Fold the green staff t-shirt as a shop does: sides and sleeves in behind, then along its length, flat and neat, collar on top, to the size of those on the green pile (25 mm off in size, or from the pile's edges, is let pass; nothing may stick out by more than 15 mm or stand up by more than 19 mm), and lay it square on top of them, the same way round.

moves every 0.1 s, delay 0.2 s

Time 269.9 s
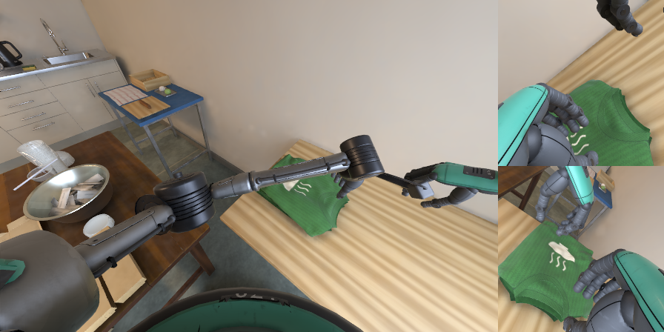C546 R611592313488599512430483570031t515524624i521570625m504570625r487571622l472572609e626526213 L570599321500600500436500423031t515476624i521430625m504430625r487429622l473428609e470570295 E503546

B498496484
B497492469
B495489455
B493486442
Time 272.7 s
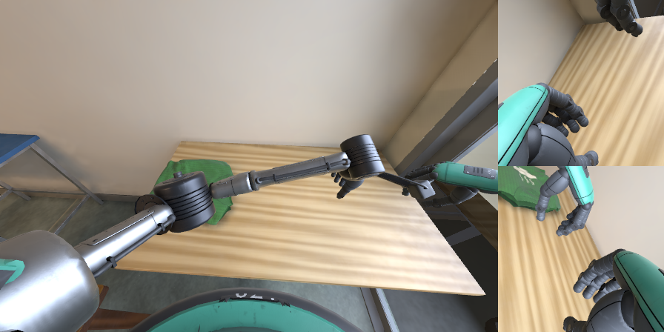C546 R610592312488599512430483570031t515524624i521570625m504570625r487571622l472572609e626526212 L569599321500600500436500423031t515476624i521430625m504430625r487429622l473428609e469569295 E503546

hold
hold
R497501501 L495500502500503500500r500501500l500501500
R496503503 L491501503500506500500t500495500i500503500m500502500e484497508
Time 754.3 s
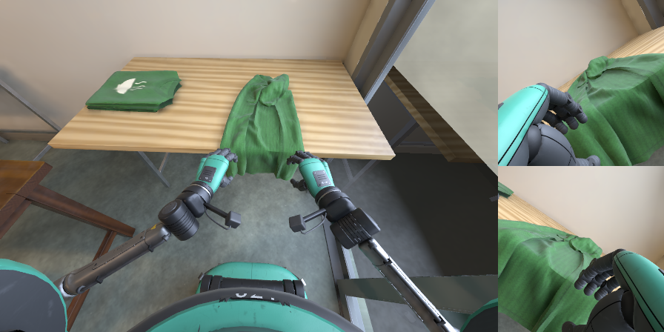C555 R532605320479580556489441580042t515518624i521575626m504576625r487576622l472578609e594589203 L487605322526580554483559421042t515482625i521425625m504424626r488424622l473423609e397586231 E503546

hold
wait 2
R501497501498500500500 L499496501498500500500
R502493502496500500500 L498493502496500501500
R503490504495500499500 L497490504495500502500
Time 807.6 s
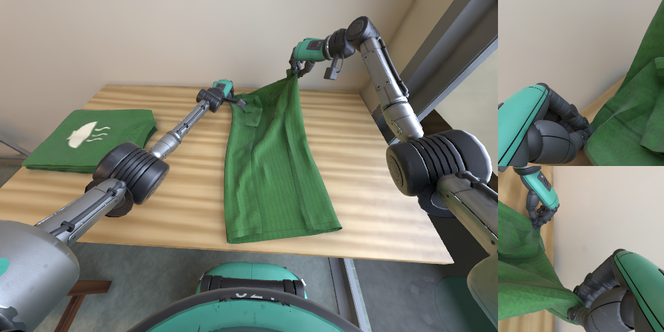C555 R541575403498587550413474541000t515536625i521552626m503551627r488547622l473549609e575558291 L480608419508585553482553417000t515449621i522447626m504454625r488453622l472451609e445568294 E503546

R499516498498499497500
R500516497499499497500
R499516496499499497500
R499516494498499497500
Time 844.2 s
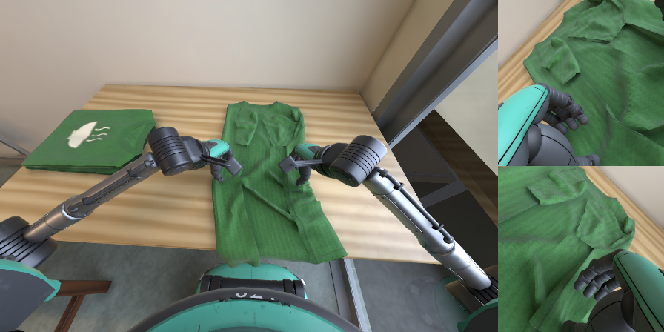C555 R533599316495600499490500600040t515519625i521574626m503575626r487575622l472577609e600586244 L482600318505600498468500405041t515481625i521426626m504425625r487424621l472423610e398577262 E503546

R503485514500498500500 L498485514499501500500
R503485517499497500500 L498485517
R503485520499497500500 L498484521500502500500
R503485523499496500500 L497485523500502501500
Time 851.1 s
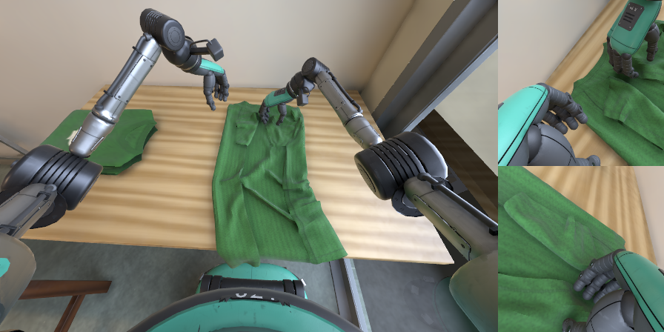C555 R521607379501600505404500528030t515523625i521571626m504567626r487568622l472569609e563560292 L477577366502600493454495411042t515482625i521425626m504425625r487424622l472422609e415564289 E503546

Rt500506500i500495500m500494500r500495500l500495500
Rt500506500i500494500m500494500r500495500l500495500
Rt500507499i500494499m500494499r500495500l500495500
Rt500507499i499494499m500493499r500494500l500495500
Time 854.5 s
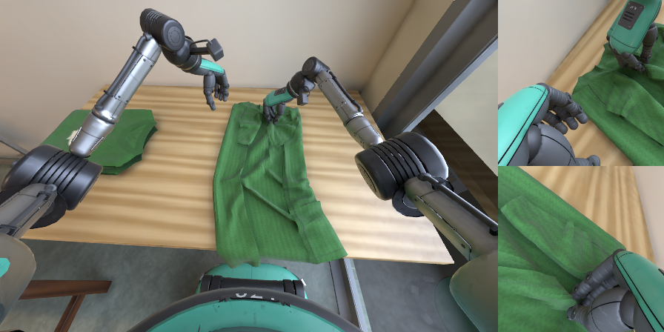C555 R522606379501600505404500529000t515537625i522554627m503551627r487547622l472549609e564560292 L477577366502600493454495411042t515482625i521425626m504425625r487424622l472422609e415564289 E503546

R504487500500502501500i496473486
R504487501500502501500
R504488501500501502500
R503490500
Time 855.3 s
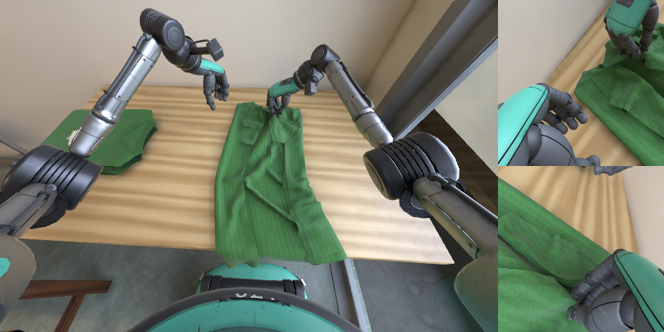C555 R524598380498600505405497531000t516538625i522554627m503551627r487547622l472549609e567560292 L477577366502600493454495411042t515482625i521425626m504425625r487424622l472422609e415564289 E503546

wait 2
R499502499t505542477i496477489m502487492r500502500l499502500 L501502504t500493500i500506500m500505500r500505500l500505500
R498506499500500499500t502520491i498493496m501501497r499511501l498510501 L502504508501499499500
R497509499500499499500t500494498i499512499m501514499r500521500l499521501 L504506511503499499500i500506500m500505500r500505500l500505500
R497510499500499499500t499483499i499518499m501523501r499524501l501522500 L505508513504499499500t500495500i500506500m500505500r500505500l500505500
R496511499500499499500t499479500i499518499m501519499r501515499 L506510514503498499500t500495500i500506500m500505500r500505500l500505500
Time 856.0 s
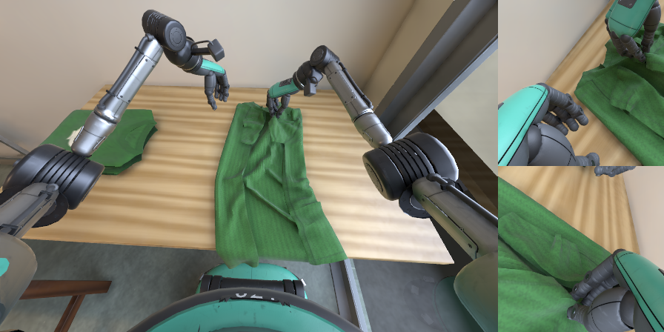C555 R523600380499600505405497531001t516539625i522556627m503554626r487553622l471555610e566560292 L477578368503600494455496411031t515476625i521430626m504429625r487428622l472426609e416564289 E503546

R497511499500498498500t500485500i499511499m500510498r501507499l501508499 L506511515503498498500t500495500i500506500m500505500r500505500l500505500
R497510499t500495500i500503499m500502498 L506512516504498498500t500495500i500506500m500505500r500505500l500505500
R498507500499499499500i500499500m500499500 L506514515504498498500t500495500i500506500m500505500r500505500l500505500
R499504500t500501501 L507515515504498498500t500495500i500506500m500505500r500505500l500506500
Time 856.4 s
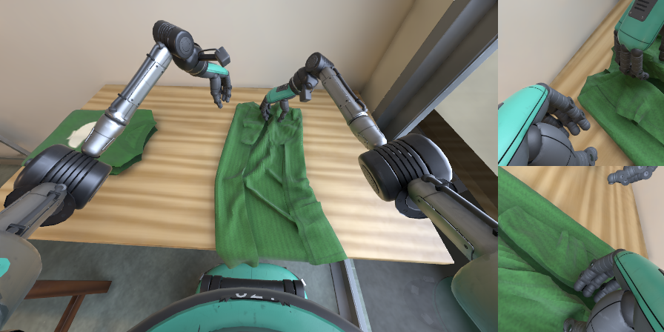C555 R522604379501600505404499529038t515520624i521574625m504574625r487573622l472574609e564561292 L480582374505600499457501410019t515470625i521437626m504435625r487434622l472432609e419565290 E503546

R500501500t500505500i500500501m500501500r500497500l500496500 L507516515504498498500t500495500i500506500m500505500r500505500l500506500
Rt501510499i500498500m500499500r500496500 L507517514504498499500t500495500i500506500m500505500r500505500l500506500
Rt501510498i500497499m500498499r500496500l500496500 L506517513503497499500t499495500i500506500m500505500r500505500l501506500
Rt500505499m500498500r500497500l500497500 L506517513503497499500t499495500m500505500r500506500l501506500
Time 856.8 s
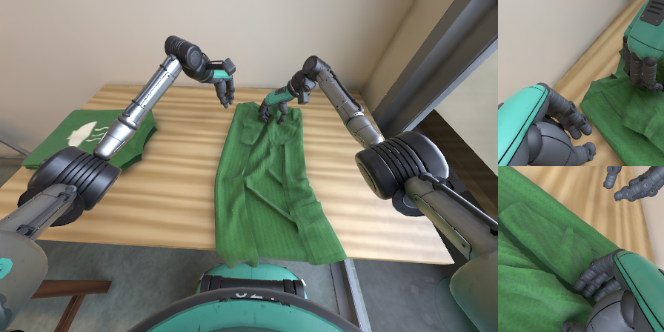C555 R522606379501600504404500528035t515522624i521573626m504573625r488572622l472573609e563560292 L483589381508600504459507409007t516465625i521444626m504441625r487440622l472439609e423567290 E503546

Ri500499500r500498500 L506517512503498499500t500494500m500505500r500506500l500505500
Rt499498501i500501501 L506518510503498500500t501494498i500504498m500501499
Rr500499500l500499500 L506517509503498500500t502481493i499510496m500504498
Rm500499500r500499500l500499500 L505517507t503478490i499513494m501505497
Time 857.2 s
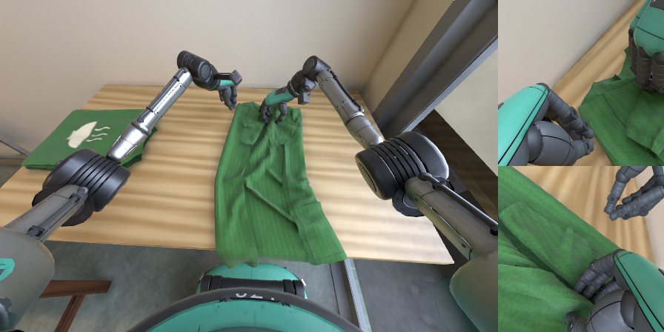C555 R522606379501600504404500528026t515529623i521570625m504571625r488568622l472570609e563560292 L485596386509599508462511408000t515459625i521448626m504447625r487447622l472446609e427569291 E503546

Rr500498500l500498500 L504516506502499500500t502487495i499508497m500503499
Ri500499500 L503514505502498500500t501498499i499504498m500500501
L503511504t501499500i499503499m500499501
L502506502t501499499
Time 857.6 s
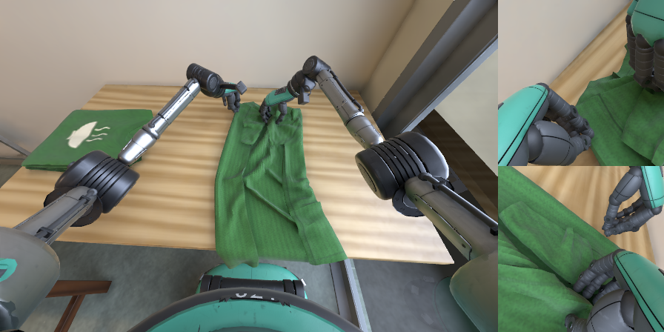C555 R522606379501600504404500528028t515527624i521571625m504571625r488566622l472568609e563560292 L487603389508599511464513407000t514455623i522448626m504448624r487449622l472447609e430571291 E503546

Rm500499500 Lt503483493i499514495m500504498r500504500l500504500
Lt505468482i498522490m501508495
Rl500499500 Lt507461476i497526486m501510494
Rr500499500 Li496525487
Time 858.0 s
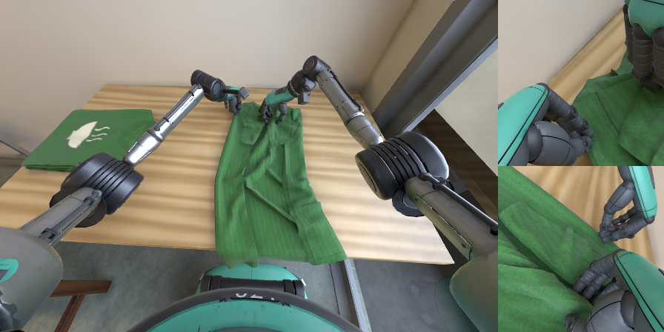C555 R522606379501600504404500528027t515527624i521570625m504570625r488566622l472568609e563560292 L488605390508599512465514407000t514455623i522449626m504449625r487451622l472449610e431571290 E503546

Lt508466478
hold
R500499499501500503500 L502500502501500500500
R501499499502500506500 L505500504m500511494
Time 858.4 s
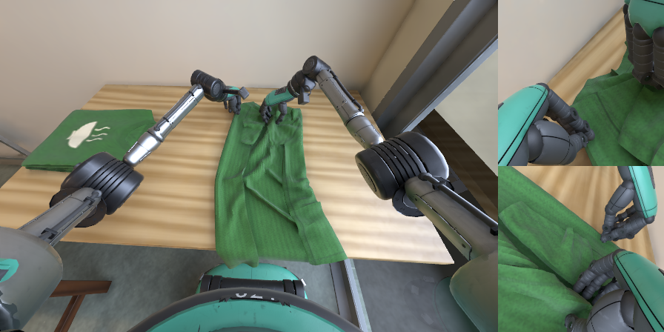C555 R522606379501600504404500528027t515527624i521570625m504570625r488565621l472567609e563560292 L488605390508599512466514407000t513451622i522451625m505448625r487453622l472451609e431571290 E503546

R502499499503500508500 L508500506502500500500
R503499500503500509500 L509499507
R502499500503500511500 L508500506502500499500
R502499500503500512500 L506501505
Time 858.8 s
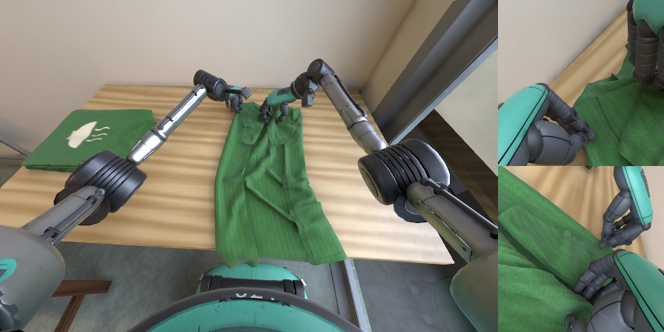C555 R522606379491599508405489528027t515527624i521570625m504569625r488565621l472567609e566564290 L491605393509599514466516407000t513450621i522451625m504448625r487453622l472451609e433570292 E503546

R502500499504500512500 L504502503
R502499499504500511500t500494500i500502500m500503500r500508500l500508500 L503503501
R502500499503500509500 L501505500
R501499500502500507500t500494500r500507500 L501506499
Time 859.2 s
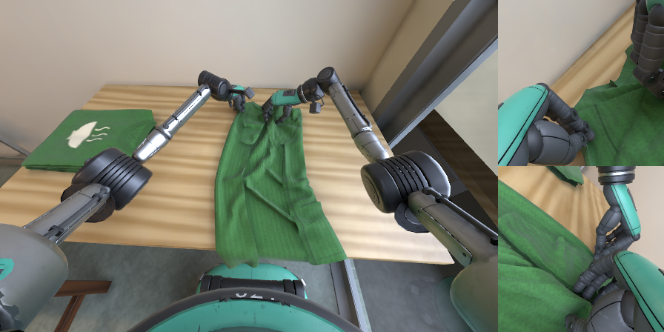C555 R522605379475596513408472527029t515526624i521570625m504570625r488566622l472568609e568568287 L493606394509598515466517408000t513450621i522452625m504448625r487453622l472451609e436570292 E503546

R501500500501500504500t500496500 L500505499
L500503500
Le497498501
Rt500497501
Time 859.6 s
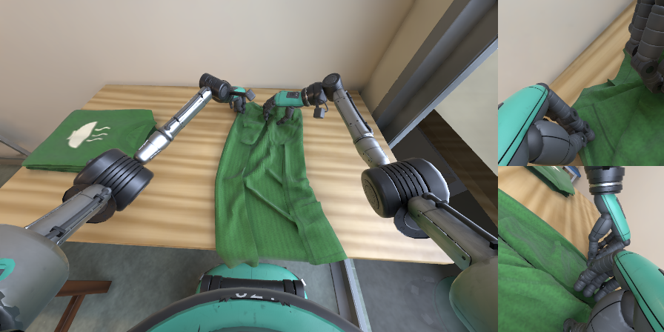C555 R522605380469594515410466526036t515521624i521572625m504572625r488573622l472575609e568569287 L493607394509598515466518408000t513450621i522452625m504448624r487453622l472451609e436570292 E503546

hold
hold
hold
Rt501498500 L498503499
L497503499500499500500
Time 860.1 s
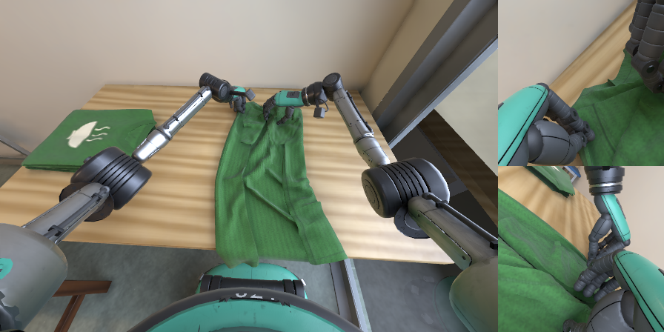C555 R522605379469594515410466526036t515521625i521572625m504572625r488573622l472575609e569569287 L493607394509598515466518408000t513450621i522452625m504448624r487453622l472451609e435569293 E503546

L495503499500498500500
L494502499
L493502499499498500500
L493501499499497500500
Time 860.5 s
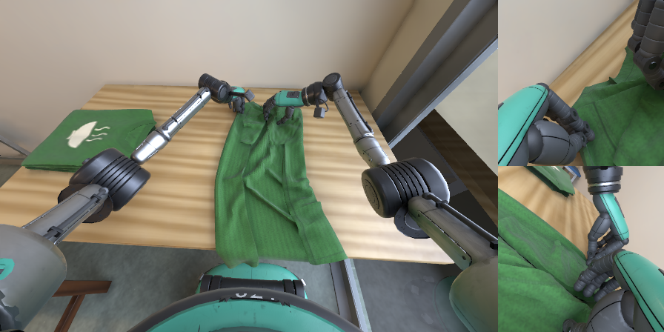C555 R522605379469594515410466526036t515521624i521572625m504572625r488573622l472575609e569569287 L491607394509598516467518407000t513450621i522452625m504448624r487453622l472451609e434570292 E503546

L492501499500497500500
L492501500500497500500
L492501500500497500500
L492501499500497500500
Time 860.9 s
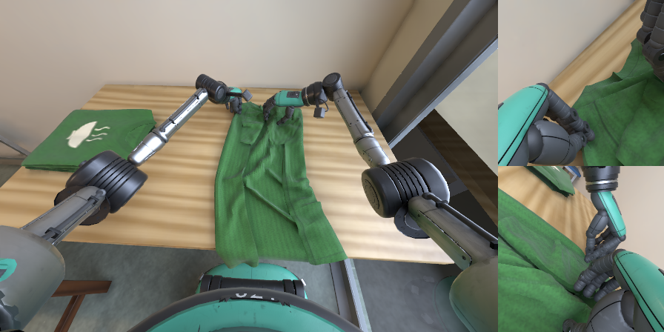C555 R522605379469594515410466526036t515521624i521572625m504572625r488573622l472575609e569569287 L488608394509598516471518406000t513450621i522452625m504448624r487453622l472451609e432571291 E503546

L492501499500497501500
Rt500498501 L492500499500497501500
L492500499
L493501500500498500500
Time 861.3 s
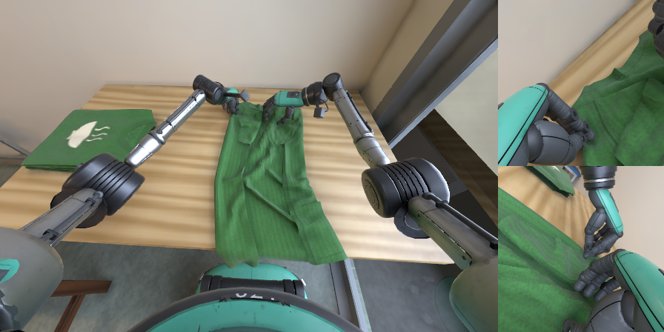C555 R522605379469594515410466526036t515521624i521572625m504572625r488573622l472575609e569569287 L485608393508598516475518405000t513450621i522452625m504448624r487453622l472451609e431572290 E503546

L494501500500498500500
L494501500500498500500
Rt500498500 L494501499500498500500
L496501500
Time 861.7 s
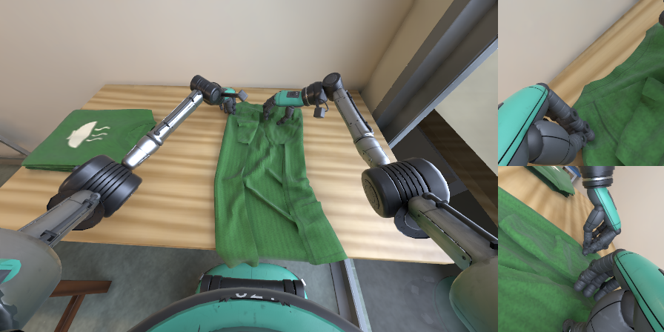C555 R522605379469594515410466526036t515521625i521572625m504572625r488573622l472575609e568569287 L483608393507598517477518404000t513450621i522452625m504448624r487453622l472451609e429572289 E503546

L498501500499499500500
L499500500
hold
Rt500497500
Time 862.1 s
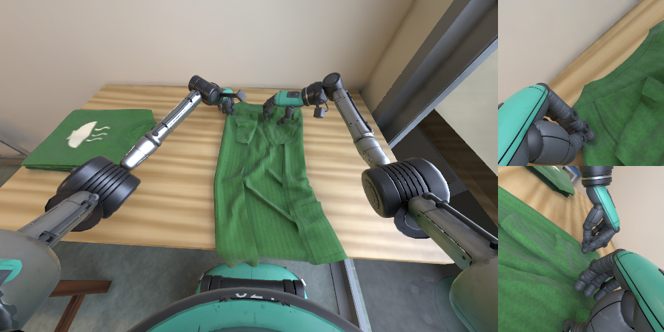C555 R522605379469594515410466526036t515521625i521572625m504572625r488573622l472575609e569569287 L482608393507598516479517404000t513450621i522452625m504448624r487453622l472451609e429572289 E503546

hold
R499501500499500497500 L500501500
R498502500498500493500
R497502501497500489500t500497500
R497502501496500488500 L499501500
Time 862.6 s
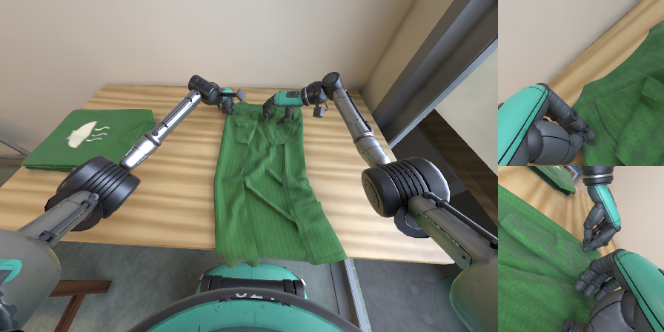C555 R522605379473595513408470527036t515521624i521572625m504572625r488573622l472575609e568569287 L482608393507598516479517404000t513450621i522452625m504448624r487453622l472451609e429572289 E503546

R497503501496500487500
R497503500496500487500 L499502500
R497502500496500488500t500498500
R498502501497500491500
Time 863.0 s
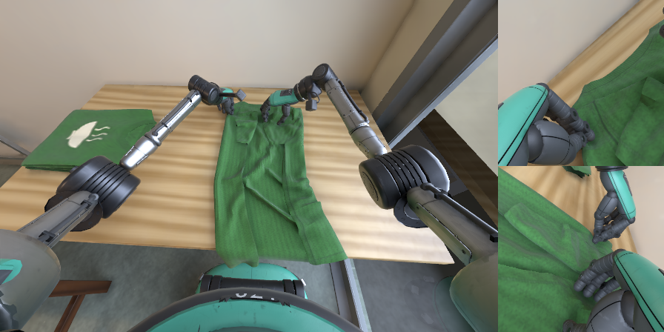C555 R521606379491599508405489528037t515520624i521572625m504572625r488573622l472575609e565564290 L482608393507598516479517404000t513450621i522452625m504448624r487453622l472451609e429572289 E503546

R499501501499500495500t500499500
R499500500500500498500t501500500
R500500500
Rt501501500
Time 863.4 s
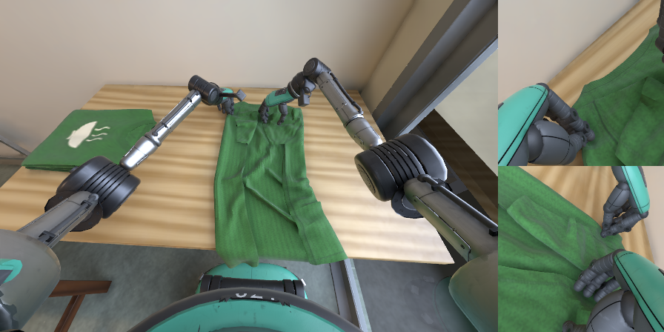C555 R521607380500600506404498528038t515519624i521572625m504572625r488573622l472575609e563561292 L482608393507598516479517404000t513450621i522452625m504448624r487453622l472451609e429572289 E503546

hold
Rt500501500
hold
R501500500t500504500i500495500m500496500r500495500l500495500
R502500499500500501500
R503500499500500502500t500504500i500495500m500496500r500495500l500495500
R503500499t500504500i500494500m500496500r500495500l500495500
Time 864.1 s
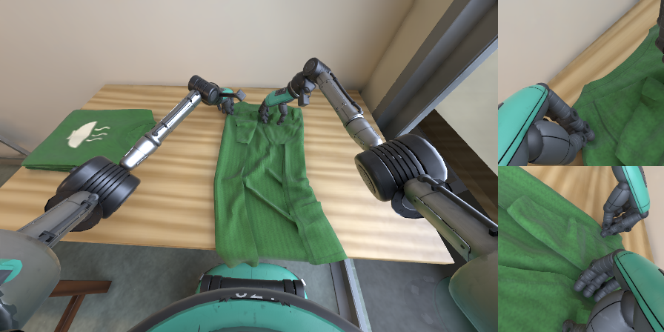C555 R522607380500600506404498528033t515522624i521570626m504571625r488571622l472572609e564561292 L481608393507598516479517404000t513450621i522452625m504448624r487453622l472451609e429572289 E503546

R504500499i500494500m500496500r500495500l500495500
R504500499t500504500i500494500m500496500r500495500l500495500
R504500499t500504500i500494499m500496500r500495500l500494500
R503501499i500494499m500496500r500495500l500494500
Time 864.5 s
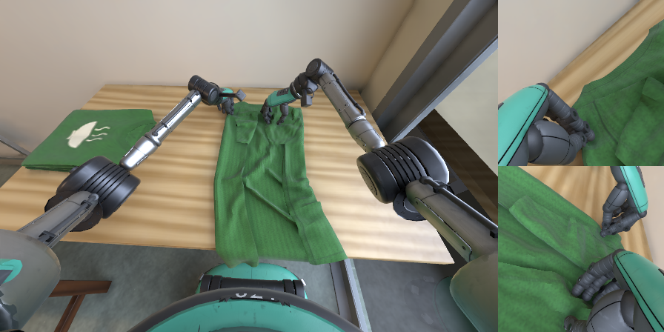C555 R523607379498600506404496528023t515526624i521563626m504566625r488564622l472566609e565562291 L481608393507598516479517404000t513450621i522452625m504448624r487453622l472451609e429572289 E503546

R503501499t500504500i500494500m500496500r500495500l500494500
R503500499t500504500m500495500r500495500l500494500
R504500499t500504500i500496500m500496500r500495500l500494500
R504501499t500504500i500494499m500495500r500495500l500494500
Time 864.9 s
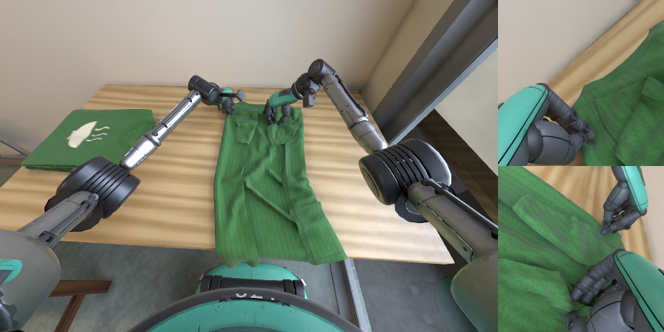C555 R524607379498600506404496528012t515531624i521557626m504561625r488558622l472559609e566563291 L481608393507598516479517404000t513450621i522452625m504448624r487453622l472451609e429572289 E503546

Rt500504500m500495500r500495500l500494500
R501500500t500504500i500495499m500495500r500495500l500495500
Rt500504500i500495499m500495500r500494500
Rt500506500i500495499m500495500
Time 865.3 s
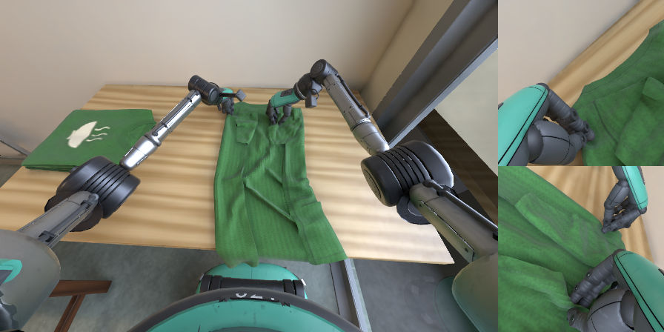C555 R525607378498600506404496528004t515535624i521553625m504555625r488552622l472551610e567563291 L481608393507598516479517404000t513450621i522452625m504448624r487453622l472451609e429572289 E503546

Rt500507500i500495499m500494500
Rt500506499m500494499
Rt502520493i498489496m500494497
Rt504536483i497480491m501489494
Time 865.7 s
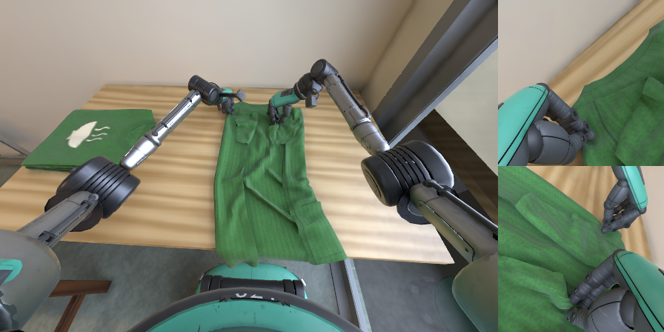C555 R526607378498600506404496528001t515536626i522551626m504551627r488547622l472549610e567563291 L481608393507598516479517404000t513450621i522452625m504448624r487453622l472451609e429572289 E503546

Rt506547473i496474487m501486492
hold
hold
hold
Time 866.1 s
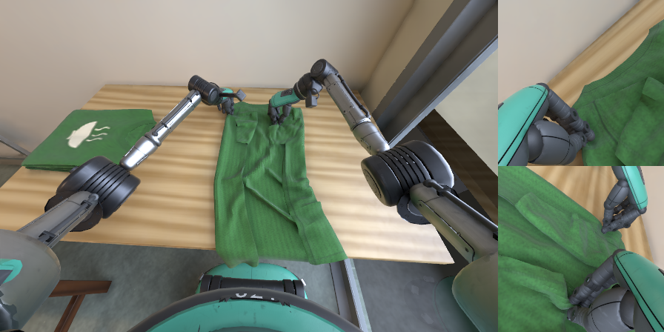C555 R526607378498600506404496528000t515537625i521550626m505550626r488547622l472549610e567563291 L481608393507598516479517404000t513450621i522452625m504448624r487453622l472451609e429572289 E503546

R500498500t506546473i496474486
R500495501
R501492501m501486492
R501490501e505495501
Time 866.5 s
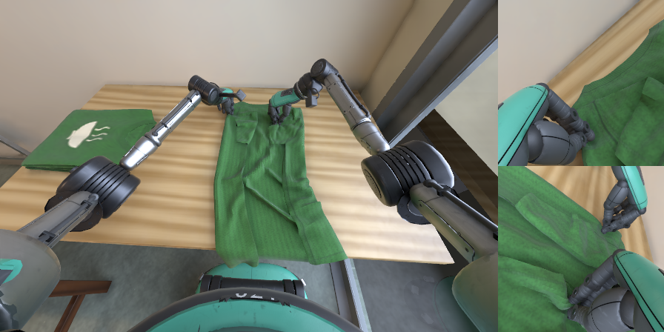C555 R526606378498600506404496528000t515538625i522550626m504549626r488547622l472549610e567563291 L481608393507598516479517404000t513450621i522452625m504448624r487453622l472451609e429572289 E503546

R501489500
R501489501
R500491501
R499492501
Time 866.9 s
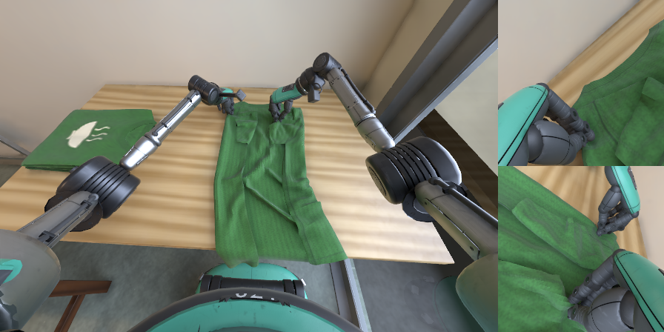C555 R526602378498600506404496528000t515538625i522551626m504549626r488547622l472549610e568561291 L481608393507598516479517404000t513450621i522452625m504448624r487453622l472451609e428572289 E503546

R499496500
hold
hold
hold
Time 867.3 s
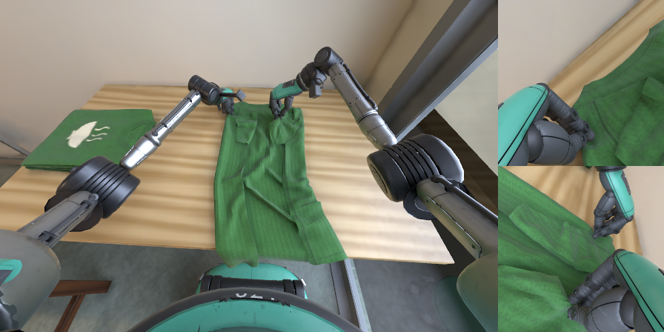C555 R526600379498600506404496528000t515538625i522551626m504549626r488547622l472549610e568561291 L481608393507598516479517404000t513450621i522452625m504448624r487453622l472451609e428572289 E503546

R500500500
Lt507469480
R501497500 L499498500t505481489i498512494m500504497r500494501l499494501
R503494501 L499495500t503508500i500494499m500491500r499485501l498485501
R504492501501500501500 L500491500499500500500t501528504i499477502m500482502r500478500l500479500
R505491500501500502500 L501488499t501530504i498475502m500485501r501484499l502481499
R506490500 L502487498499500500500i498483501m500489501l502489499
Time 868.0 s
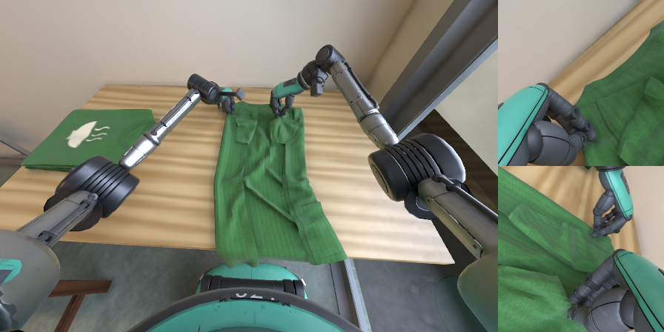C555 R527598379497600506404496528000t515538625i522551626m504549626r488547622l472549610e569560291 L481606393507599515479516404000t513454621i523447624m504439625r487439623l470438610e428572289 E503546

R507489501500500502500 L501488497498500501500i498493499r500494500l501494499
R508489501501500503500 L502489497497500501500r500496500
R509489501501500503500 L503491495497500501500l500499500
R509489501501500503500 L506492490496501500500
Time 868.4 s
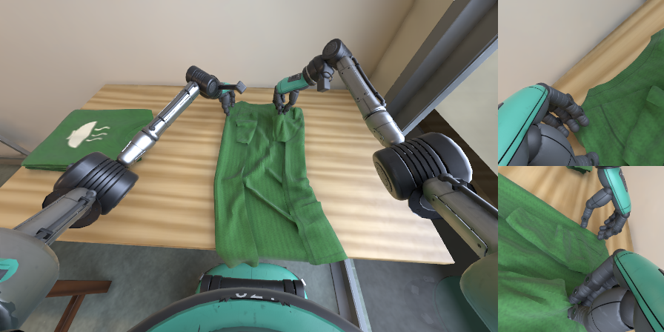C555 R530594379494600507404492528000t515538625i522551626m504549626r488547622l472549610e571559291 L482601392506599513479514403035t515478624i521429625m504429626r488428622l472426609e428570291 E503546

R510489501 L508493486495501500500
R510491500501500503500 L510493484494501501500
R511491500501501503500 L513494482494502501500
R511492500501501503500 L513495481494502500500
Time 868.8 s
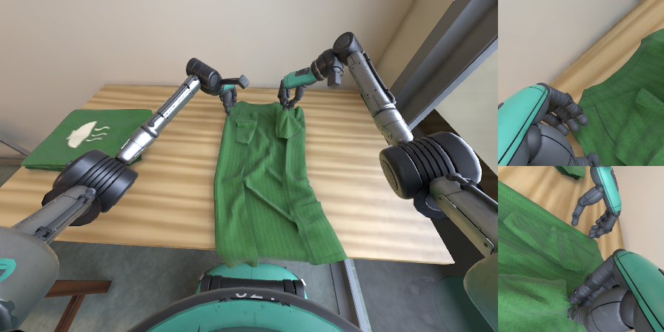C555 R533589380491599508405489528000t515538625i522551626m504549626r488547622l472549610e573559291 L485599386505600506478507403036t515479624i521428625m504429626r488427622l472425609e429569291 E503546

R512492501501501503500 L512496481495501500500
R512493501501501504500 L509497484497501500500
R512494500502501504500 L507499487498501500500
R511495499502501503500 L504502490
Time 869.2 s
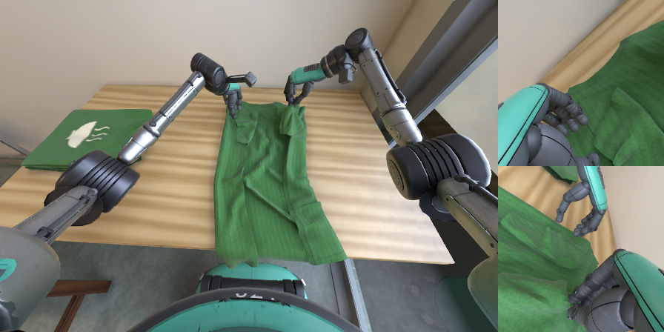C555 R538586380486598510406483529000t515538625i522551626m504549626r488547622l472549610e576559290 L489597379505600500476501403036t515479624i521428625m504429626r488427622l472426609e429570291 E503546

R511495500502501503500 L504505492
R510496500501501503500 L502507494
R509497500501501502500 L502508495
R508498500501501502500 L501508496
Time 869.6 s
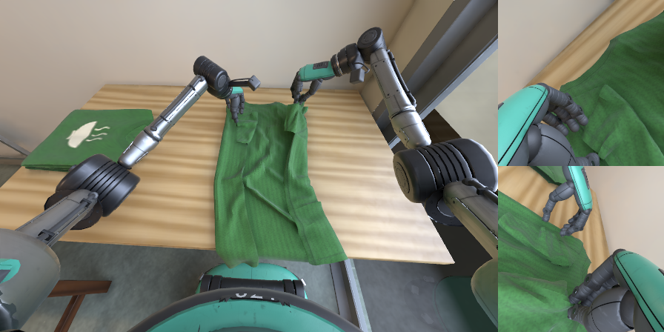C555 R542584380481597513407478530000t515538625i522551626m504549626r488547622l472549610e579560289 L491599375505600499475500403036t515479624i521428625m504429626r488427622l472426609e429572289 E503546

R507498500501501502500 L501507496
hold
R502499500
R500499500
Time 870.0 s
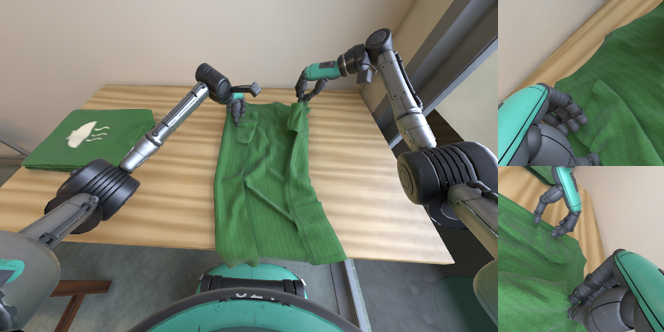C555 R545584380479597514408476531000t515538625i522551626m504549626r488547622l472549610e580560288 L491601374505600499475500403036t515479624i521428625m504429626r488427622l472426609e428573288 E503546

L500500500
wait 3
R499499499
hold
hold
